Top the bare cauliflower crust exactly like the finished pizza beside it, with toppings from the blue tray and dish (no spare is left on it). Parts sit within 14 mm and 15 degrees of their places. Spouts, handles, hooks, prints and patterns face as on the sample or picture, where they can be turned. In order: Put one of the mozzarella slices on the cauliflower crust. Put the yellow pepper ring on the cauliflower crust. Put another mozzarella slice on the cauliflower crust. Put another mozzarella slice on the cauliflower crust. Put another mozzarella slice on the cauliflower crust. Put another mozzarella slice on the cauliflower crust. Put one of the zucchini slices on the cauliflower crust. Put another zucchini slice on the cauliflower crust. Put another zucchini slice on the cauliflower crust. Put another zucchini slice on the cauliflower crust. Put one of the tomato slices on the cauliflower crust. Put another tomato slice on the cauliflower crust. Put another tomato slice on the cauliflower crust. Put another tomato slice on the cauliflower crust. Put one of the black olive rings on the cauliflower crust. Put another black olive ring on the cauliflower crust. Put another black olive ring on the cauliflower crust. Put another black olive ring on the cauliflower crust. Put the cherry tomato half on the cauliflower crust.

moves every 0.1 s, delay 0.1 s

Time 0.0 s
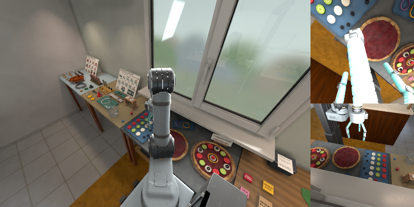C539 R496656389500600500566500575128e500548342

hold
B503500500
B512500500
B524500500
B537501500
B547501499
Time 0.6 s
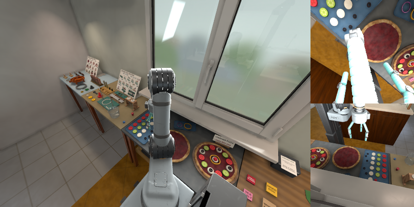C539 R496656389499600501566500575128e501548341

B555500499
B561501499
B565501500
B566501500
B564501500
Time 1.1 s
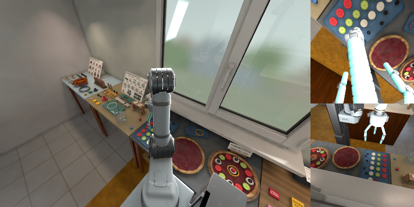C539 R496656389500600500566500575128e503548340

B561501499
B555501499
B547500499
B538500500
B527501500
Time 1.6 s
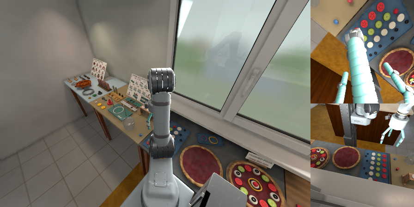C539 R496656389500600500566500575128e503548340

B513501500
hold
hold
hold
hold
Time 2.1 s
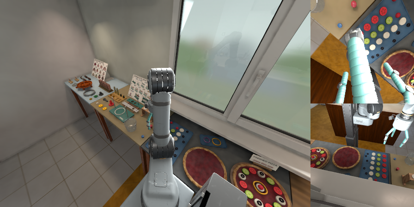C539 R496656389500600500566500575128e500548343

hold
hold
hold
hold
hold
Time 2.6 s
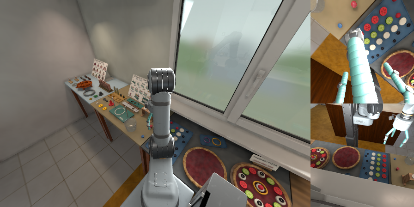C539 R496656389500600500566500575128e500548342

hold
R500503500e500503500
R500510500e500510500
R500517500e500517500
R500523500e500521501
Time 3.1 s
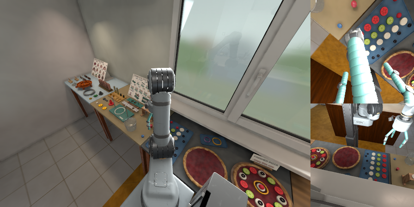C539 R496656389500600500566500575128e500547342

R500527500e500522503
R500525500e500522502
R500521500e500521499
R500520500e500521499
R500520500e500521499
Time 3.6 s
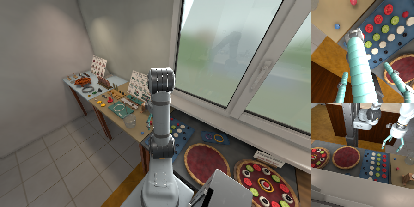C539 R496658389500600500566500575128e500547343

R500521500e500521500
R500520500e500521500
R500521500e500521500
R500520500e500521499
R500516500e500520497
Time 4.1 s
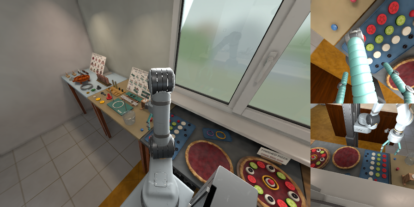C539 R496658389500600500566500575128e500547343

R500509500e500514496
hold
hold
hold
hold
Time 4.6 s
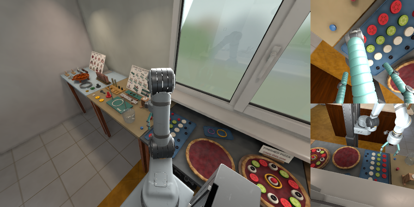C539 R496656389500600500566500575128e500548342

hold
R505503499500503500460
R513506499500506500460
R524512498500509500460
R534517497500512500460
R541521496500516500460
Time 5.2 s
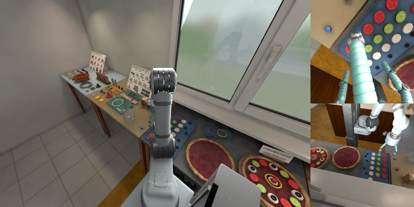C539 R501659389500600500571500570113e503548343

R544524496500517500460
R544526496500517500460
R541528496500516500466
R533528497500513499500
R523525498500509499500
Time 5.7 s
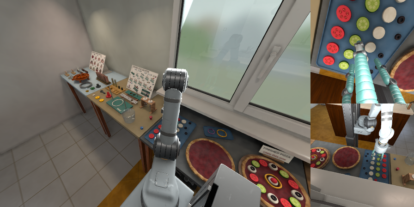C539 R524672387499600500589501546068e516552352

R512519499501505499500
R504513500
R500506500500501499500
hold
R500500500500500500500
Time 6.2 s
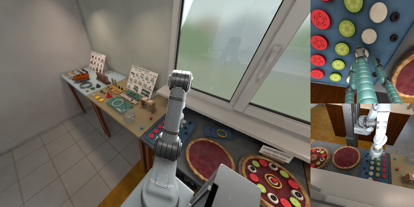C539 R530681386500600500593500537052e521557358

hold
hold
R499505501
R499509502
R500510502
